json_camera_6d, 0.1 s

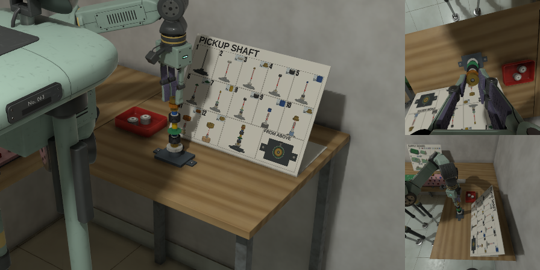R -74 -104 1764, -1 87 48, -69 -36 63, 24. Base. Camera 953, 1 -88 -48
{"arm": {"position": [-0.074, -0.104, 1.764], "rotation": [-0.724, 0.328, -0.606, -0.689, -0.357, 0.630], "gripper": 0.024}, "base": [0.000, 0.000, 0.000]}

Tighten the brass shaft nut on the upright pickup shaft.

{"arm": {"position": [-0.073, -0.104, 1.764], "rotation": [-0.920, 0.180, -0.347, -0.391, -0.448, 0.804], "gripper": 0.000}, "base": [0.000, 0.000, 0.000]}
